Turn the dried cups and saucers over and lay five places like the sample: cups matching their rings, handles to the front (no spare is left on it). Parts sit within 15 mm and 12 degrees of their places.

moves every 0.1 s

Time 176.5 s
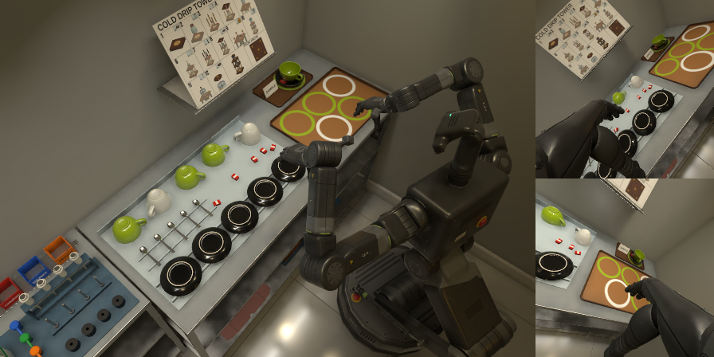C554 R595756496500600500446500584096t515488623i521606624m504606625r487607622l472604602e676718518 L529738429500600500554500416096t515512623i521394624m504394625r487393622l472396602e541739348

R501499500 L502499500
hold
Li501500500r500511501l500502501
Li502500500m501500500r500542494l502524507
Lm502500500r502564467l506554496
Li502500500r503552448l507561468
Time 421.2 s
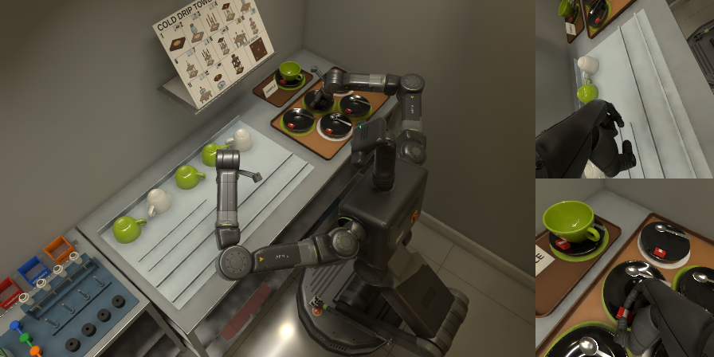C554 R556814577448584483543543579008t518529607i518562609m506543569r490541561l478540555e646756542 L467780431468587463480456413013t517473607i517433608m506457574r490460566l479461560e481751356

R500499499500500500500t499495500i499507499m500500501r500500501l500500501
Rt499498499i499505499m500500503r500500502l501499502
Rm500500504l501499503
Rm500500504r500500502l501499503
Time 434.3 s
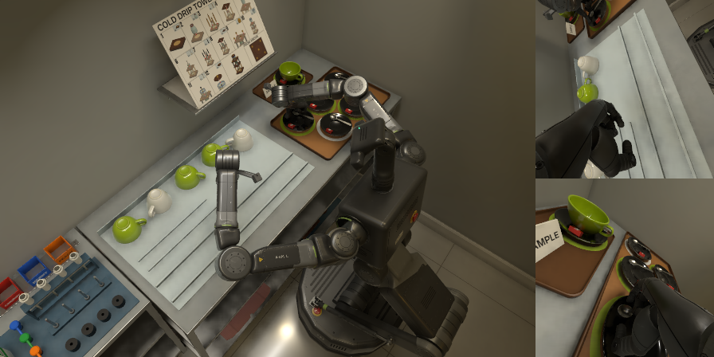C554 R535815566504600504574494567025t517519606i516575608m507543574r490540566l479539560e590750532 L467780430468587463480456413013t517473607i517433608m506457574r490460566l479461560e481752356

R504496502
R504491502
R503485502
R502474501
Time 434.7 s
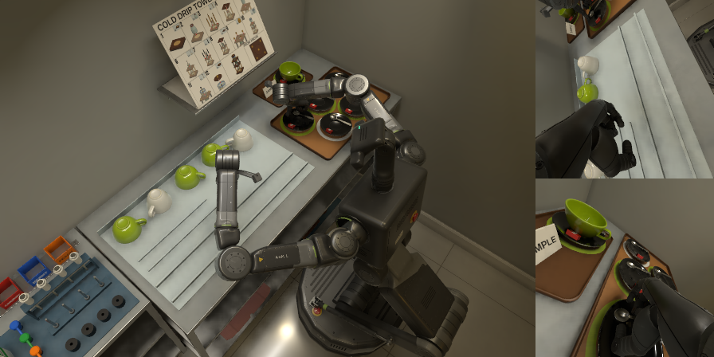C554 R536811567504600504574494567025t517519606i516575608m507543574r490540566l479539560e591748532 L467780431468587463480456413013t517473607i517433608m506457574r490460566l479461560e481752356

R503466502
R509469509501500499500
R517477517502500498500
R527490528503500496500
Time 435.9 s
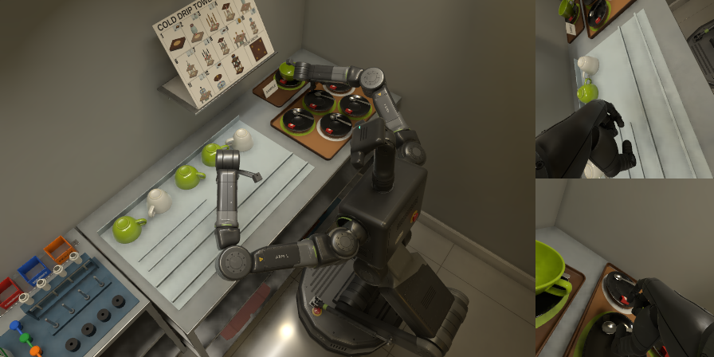C554 R565802601517597515572477565025t517519606i516575608m507543574r490540566l479539560e606745538 L467780431468587463480456413013t517473607i517433608m506457574r490460566l479461560e481752356

hold
hold
hold
R501499499
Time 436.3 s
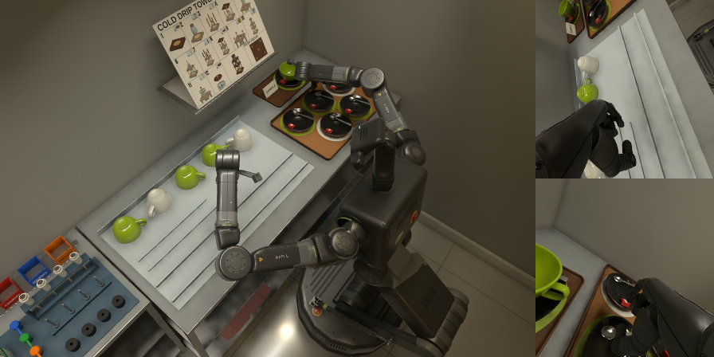C554 R566802602518597516572476565025t517519606i516575608m507543574r490540566l479539560e606745538 L467780431468587463480456413013t517473607i517433608m506457574r490460566l479461560e481752356

hold
hold
R499509498
R498519497
R498524496
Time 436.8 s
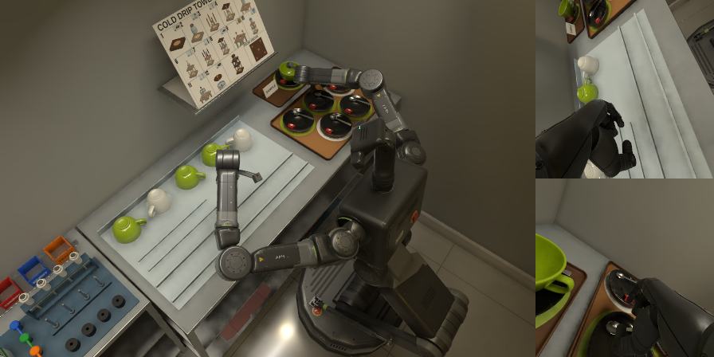C554 R565807601518597516572476565025t517519606i516575608m507543574r490540566l479539560e606747539 L467780431468587463480456413013t517473607i517433608m506457574r490460566l479461560e481752356

R498521497
R500516498
R502510500
R503505502
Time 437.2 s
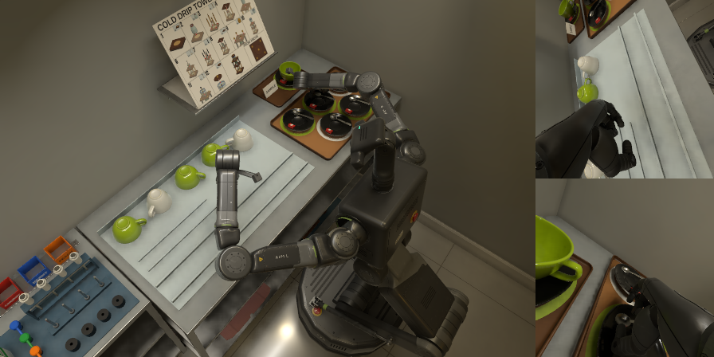C554 R565814601518597516572476565025t517519606i516575608m507543574r490540566l479539560e605751539 L467780431468587463480456413013t517473607i517433608m506457574r490460566l479461560e481752356

R505502503
R505499502e502505502
R505499501e503507503
R505499501
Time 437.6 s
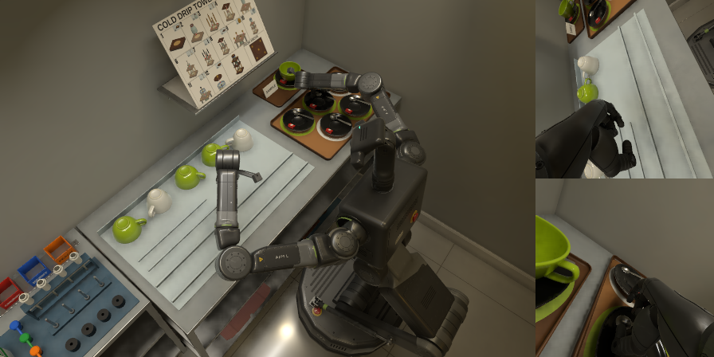C554 R567814602518597516572476565025t517519606i516575608m507543574r490540566l479539560e606752540 L467780431468587463480456413013t517473607i517433608m506457574r490460566l479461560e481752356

R504499501500500500500
hold
R500498499
R499499498
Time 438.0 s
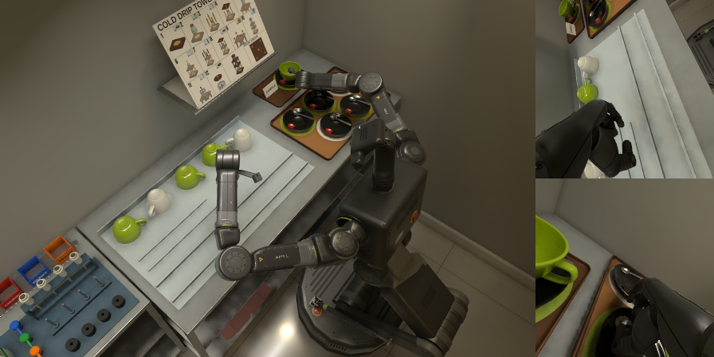C554 R567814603518597516572476565025t517519606i516575608m507543574r490540566l479539560e607752540 L467780431468587463480456413013t517473607i517433608m506457574r490460566l479461560e481752356

R498499498
R498499497
R498498497
R497498497
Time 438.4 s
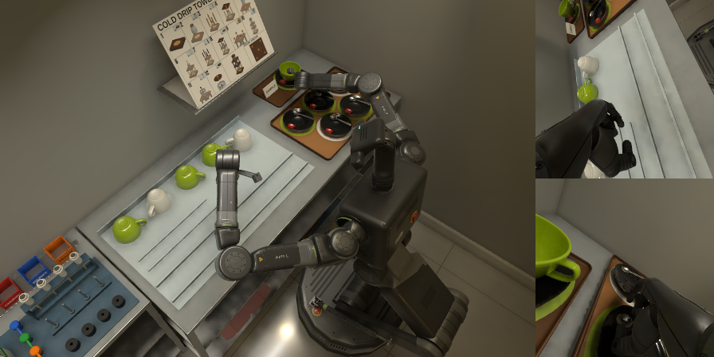C554 R566814602518597516572476565025t517519606i516575608m507543574r490540566l479539560e606753540 L467780431468587463480456413013t517473607i517433608m506457574r490460566l479461560e481752356

R497497497
R498491497
R499483498
R500470498
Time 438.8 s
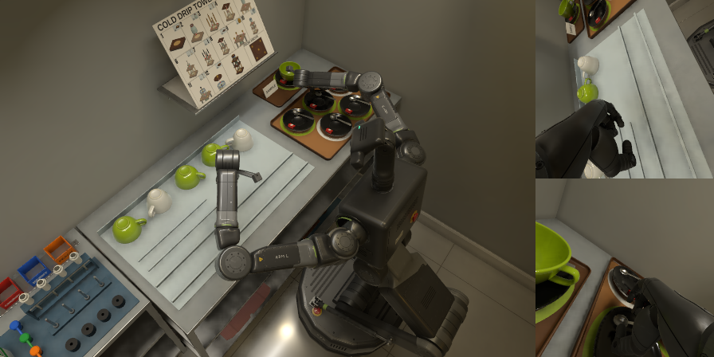C554 R565810601518597516572476565025t517519606i516575608m507543574r490540566l479539560e606751539 L467780431468587463480456413013t517473607i517433608m506457574r490460566l479461560e481752356

R501461498
R501452499
R501450499
R501458499
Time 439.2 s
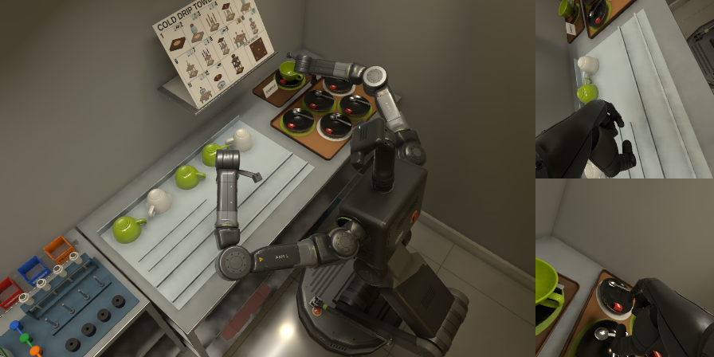C554 R565790601517597516572476565025t517519606i516575608m507543574r490540566l479539560e607743538 L467780431468587463480456413013t517473607i517433608m506457574r490460566l479461560e481752356

R501471499
R501485500
hold
hold
hold
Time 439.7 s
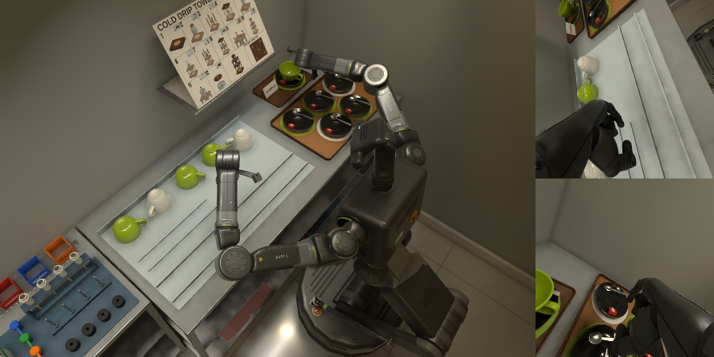C554 R565785601518597516572476565025t517519606i516575608m507543574r490540566l479539560e607740537 L467780431468587463480456413013t517473607i517433608m506457574r490460566l479461560e481752356

Lt500505505i499492504m499499504r500500501
Lt501522514i499472508m498487524r499498514l500501504
Lt500543512i501455506m497454540r497477541l499493529
Lt498555496i504448495m498423530r496436545l495459545
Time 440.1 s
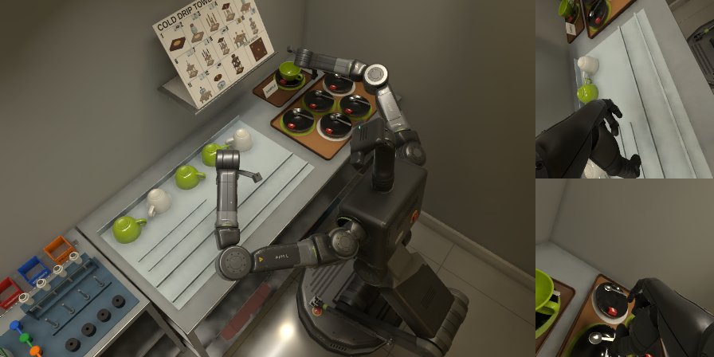C554 R565785601518597516572476565025t517519606i516575608m507543574r490540566l479539560e607740537 L467780431468587463480456413074t517503621i516397617m504432609r488451596l479461578e481752356

Li505467492m499426509r496419525l490421525
Lt498522486i504482492m501454493r500432499l489423497
Ll496456482
Lt500503496r502487493l501487489
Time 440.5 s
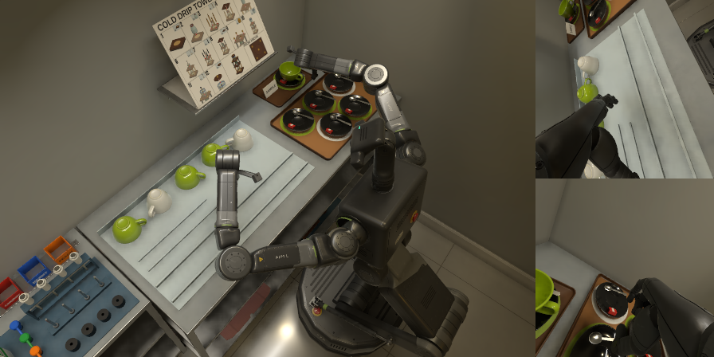C554 R565785601518597516572476565025t517519606i516575608m507543574r490540566l479539560e607740537 L467780431468587463480456413096t515536607i521370607m504370609r487372607l468380589e481752356

Lt500501499l501494493
Rt500496505i499507503m499502505r500500501 Lr500498498
Rt501483513i500525507m498512523r499502515l500499504
Rt500466512i502543503m497546540r496523541l499505528
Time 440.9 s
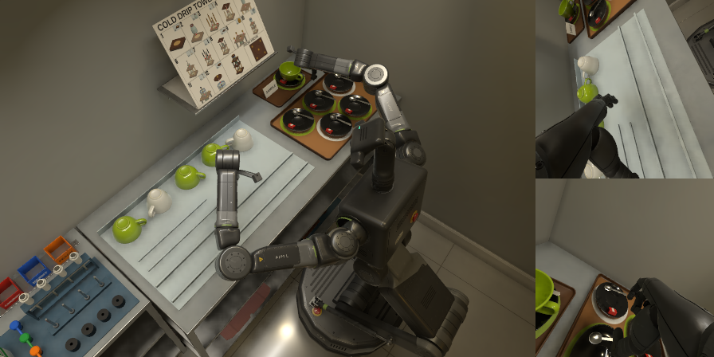C554 R565785601518597516572476565046t517509616i516591614m505548589r490540575l479538562e607740537 L467780431468587463480456413096t515536607i521370607m504370608r488369604l469375584e481752356

Rt499455499i504542497m498577530r494563545l494539545
Rt497461488i505527493m499575509r495587521l491579524
Rt497478488i503514494m501546493r499568499l490579496
Rt499493493i502506497r503533490l495545483
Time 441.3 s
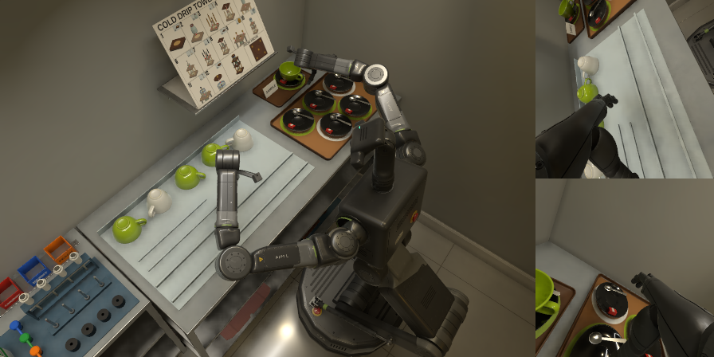C554 R565785601518597516572476565096t514465608i520628608m504628609r485625608l469616593e607740537 L467780431468587463480456413096t515536607i521370607m504370608r488369604l469375583e481752356

Rt500498497r503510494l500513489
R499499496l501505494 L499500501501500500500t500497502i500504503m500503502r500503503l501503503
R488499480m500501500 L489504512506503501500t500492507i500510508m500508507r500508507l503507508
R476498461r500501500l500503497 L478509524512506502500t500488509i500513510m500512509r500512510l503509510
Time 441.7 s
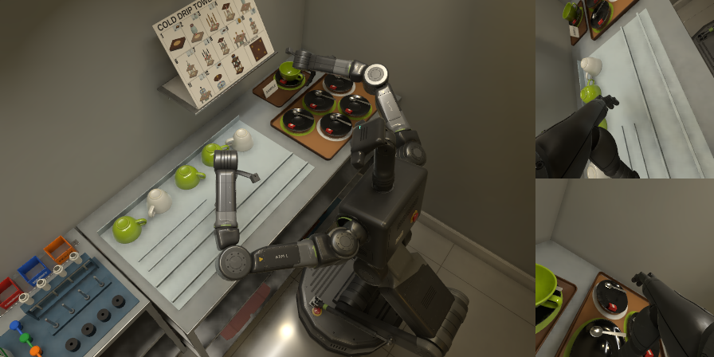C554 R562785596518597516572476565096t515464606i521629607m504630608r487631604l470624584e606739536 L464782434467589469478460411096t515532611i521376612m504375613r488374609l471379589e480752356

R469498451l500501499 L473512530516508502500t500490508i500511508m500511509r500511509l502508508
R468498450 L472512530517508502500t500493505i500506504m500505504r500505504l501504504
R469499451e477491487 L472512530517508502500t500497503i500501501m500499500r500503502l500503502
R471499453e474489484 L472512531516508502500t500504497i500502501m500500499e498513506
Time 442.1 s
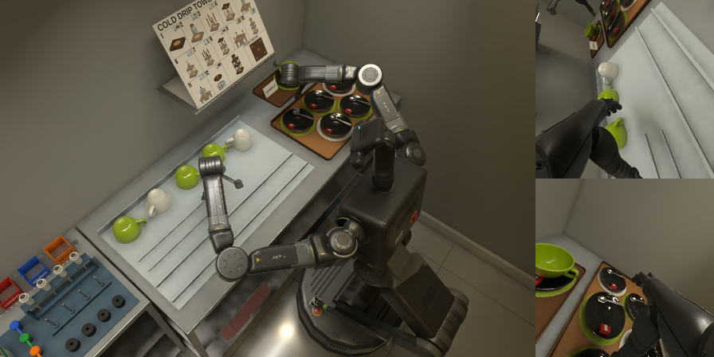C554 R549785575518597517572476565096t515464606i521629607m504631608r487631604l469625584e599736533 L451787448462592494468481407096t515522618i521384618m504381618r488382615l472386595e479759358

R478499463e478491486 L472512531516507502500t500506495i500501500m500502501l500501501
R486499476 L473511529516507503500t500500499
R494500488 L480510523513506502500t500497502
L487505516509504502500t500498502
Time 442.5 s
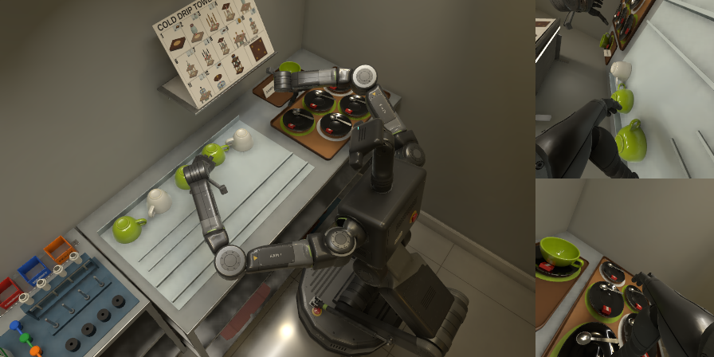C554 R543785566518597516572476565096t515464606i521629607m504631608r487631604l469625584e593734528 L441792460460590516460498408096t515524616i521385618m504384619r488383616l472387596e478765362

L495501508t500497501
Lt500497501m500501501
Lt500499500
L501499500t500499501i500499500
Lt500497502i500500501
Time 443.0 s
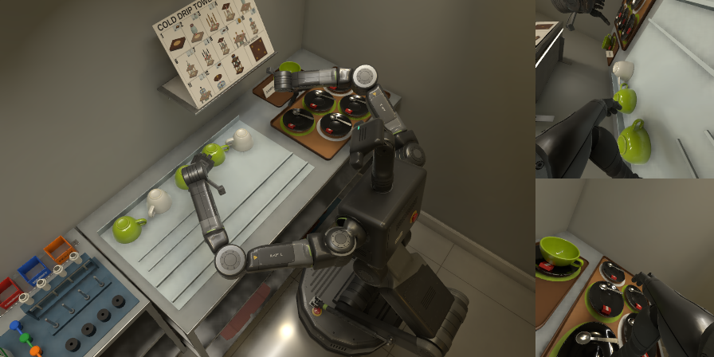C554 R543785566518597516572476565096t515464606i521629607m504631608r487631604l469625584e593734528 L440792461459590518459500409096t515522617i521385618m504385620r488383616l472387596e478766363

Lt500499501i500499500
Lt500501500i500500501m500499500
hold
R501498498499500501500t500503503i500498503m500497503r500496503l501497503e499497498 L500500501t500502499i500500499m500499499l500499499e502496503
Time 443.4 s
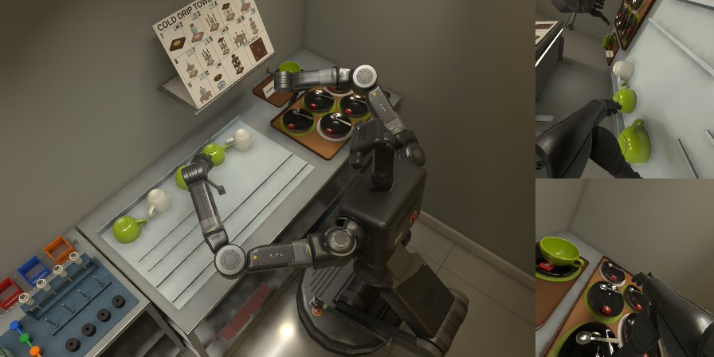C554 R543785566518597516572476565096t515464606i521629607m504631608r487631605l469625584e593734528 L440793461459590518459500409096t515522618i521384619m504384620r488383616l472387596e478766363

R501493492495500507500t500508507i500492507m500491507r500491508l502493508e508490500 L490507509i500500499e501500513
R502488485491499513500t500510509m500493506r500493506l501496505e518483501 L480515519e499504528
R503489481489499515500t500505504i500497501m500498500r500495504l501497504e525487504 L475524524e498510537
R502486481489499516500t500497498i500499501m500498501r500497502e527490506 L474521525e500508538
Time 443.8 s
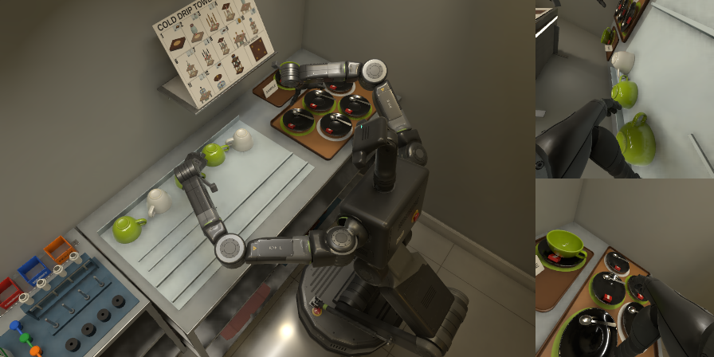C554 R543781559501600504574497567096t515472614i521623612m504624613r488623611l471619590e600728529 L431800469460590518459500409096t515522618i521384618m504384619r488383616l472387596e477767372

R502486481488499516500t500499499i500497503m500495504r500495503l501496504 L478520520501500500500e501508533
R502486480488499517500t500501501i500497503m500496504 L484520514t500497502i500502502m500503502r500503502l500509506
R502487480489498516500t500504502i500495503m500496503 L489521509t500495503i500505503m500505503r500505503l500511508
R502486480489498516500t500503502i500497502 L492520507i500506503m500505503r500505503
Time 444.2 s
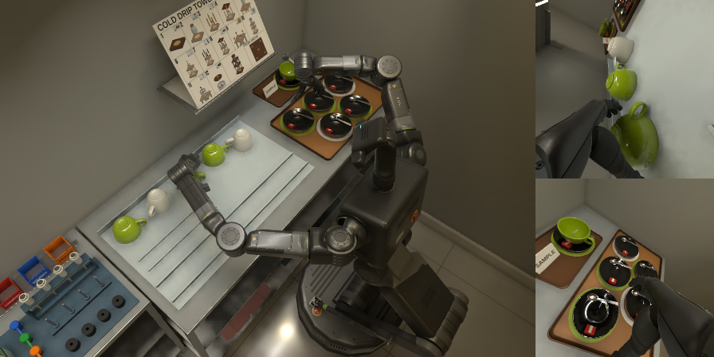C554 R542776550478597487570525567096t515473614i521619616m504619617r488619614l472616594e613727533 L424809474460590519459501409096t515519620i521387620m504387622r488387618l472397603e478771384

R502487480489499516500t500504502 L495516505t500495503i500507504m500505503r500506503l499504502
R502488480488499516500t500507503i500496502m500497501 L497511503t500494503m500505503r500505503l500502501
R502488481489499516500t500501501i500500501m500500501 L499504501t500494503i500504503m500505503r500505502l500499500
R501488480489499516500t500503502i500498501m500499501 Lt500493502i500506502m500505501r500505501l500498499
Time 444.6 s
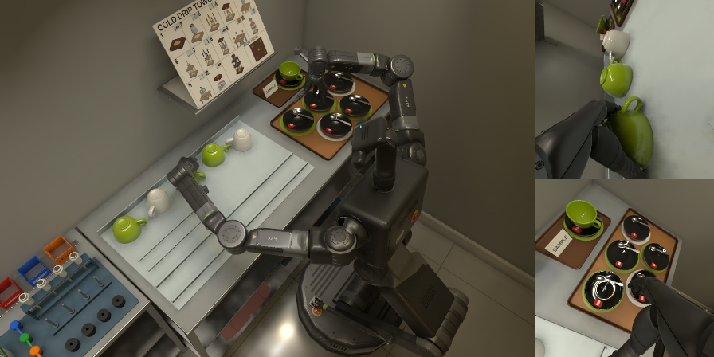C554 R542771542456585471560551562096t515477617i521617618m504618618r488619614l472616594e624729536 L422814476460590518459501409096t515513623i521392623m504393625r488393621l472398604e478773387

R501488480489498516500t500498500i500502499m500501500e524507504 Lt500498501i500506502m500505501r500505501l500499500
R501489480488498516500i500501499 Li500501500m500505500r500506500l500504502
R501488480488498516500 Lt500501500m500505500r500505500l500504502
R501490480489499516500 Lt500499500m500505500r500505500l500502501
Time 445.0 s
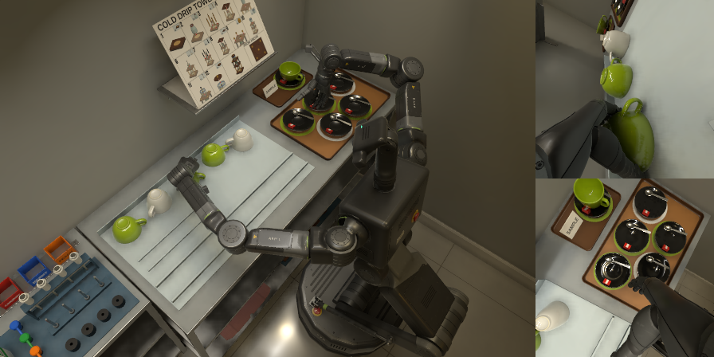C554 R542765533440567457544573552096t515476617i521618617m504618618r488619614l472616594e634733538 L422814476460590519459501409096t515517621i521396625m504399625r488400621l472402606e479773387

R500489480489499516500 Lm500505500r500505500l500502501
R500489480489498516500 Lm500505500r500505500l500502501
R500489480489498516500 Lm499500500r500505500
R500490479489499516500 Lt500482506i500506502m500502500r499500500l500501500
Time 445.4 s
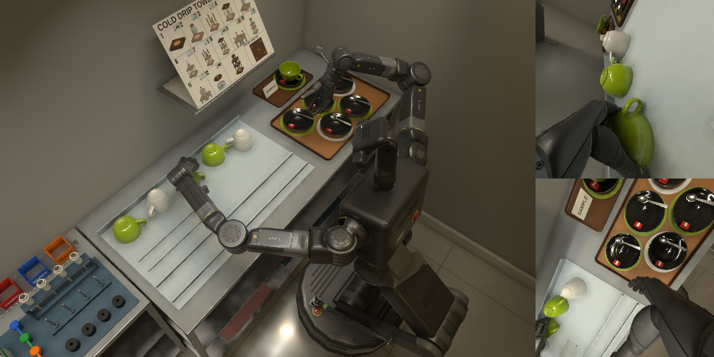C554 R541760524428543446524589539096t515476617i521618617m504618618r488619614l472616594e643740539 L422813476460590519459501409096t515519620i521396625m504401625r488406621l472404607e479773387

R500490479488499516500 Lt501471507i500511503m500506500r500499500
R500490479488498516500 Lt501464507i500516504m500509500
R500489479489498516500 Lt501470504i499517503m500512500l500497499
R499489479489499516500 L501498499t500475504i499519504m501513500
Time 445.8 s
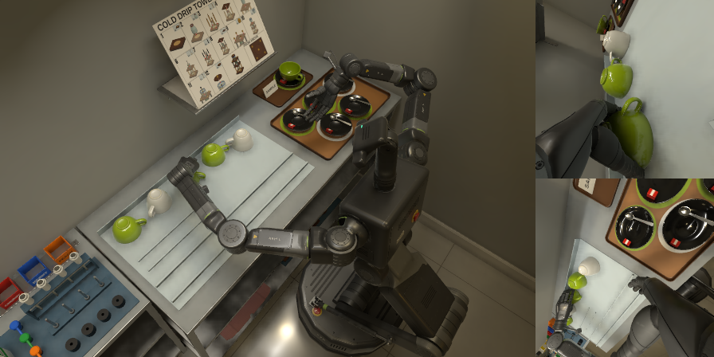C554 R540755515422516440502597523096t515476617i521618617m504618618r488619614l472616594e651746539 L422813476460590519459501409093t515508624i521398625m504401625r488405621l473406607e479773387

R499490479489499516500e515511497 L503492497
R499490479489498516500 L506485494
R499489478489498516500 L513478488
R499490478490499516500 L521476482
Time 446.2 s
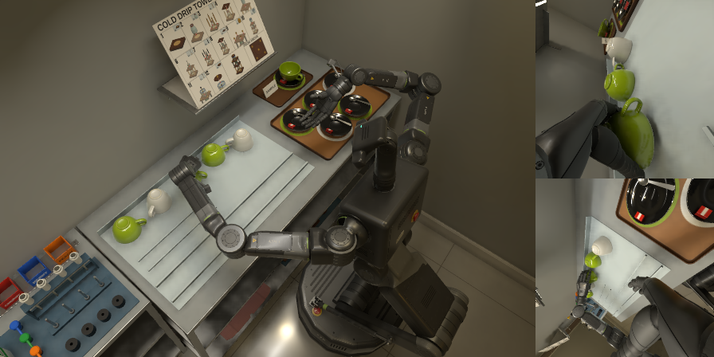C554 R540750506422488438479598507096t515476617i521618617m504618618r488619614l472616594e657752538 L426808473460590518459500409095t514511623i521398626m504403625r488404621l473404606e478771382

R500492483492499512500 L527475477
R500495488494499508500 L530475476
R500497494497499504500 L532475479501500497500e501490467
L534476485503500495500e502491473
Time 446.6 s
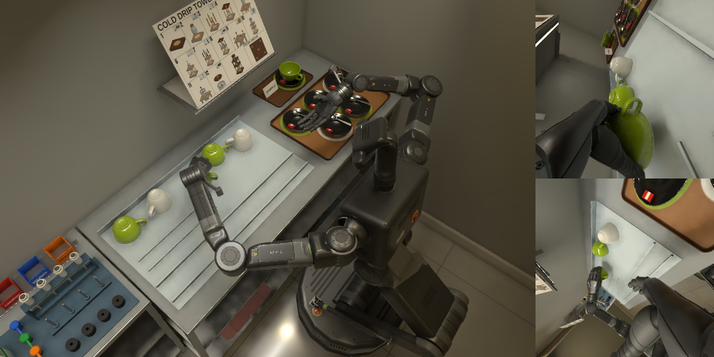C554 R539748502425475439469595499096t515476617i521618617m504618618r488619614l472616594e659755538 L439798464461590520459502409096t514511623i521398626m504403625r488404621l473404606e478768367

L536475492505500492500e502494480
L538473498507500490500e502496485
L540473505508499487500
L542471510510499485500
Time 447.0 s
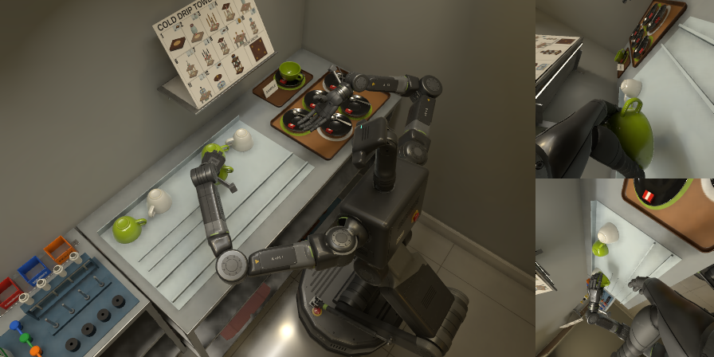C554 R539748502425476439469595499096t515476617i521618617m504618618r488619614l472616594e659755538 L456788465475592529462519410096t514511623i521398626m504403625r488404621l473404606e479766359

L543472513511499484500
L542473513511499484500t501474504i498517503m500510500
L543473513511498484500
L543473513511498484500e500499500
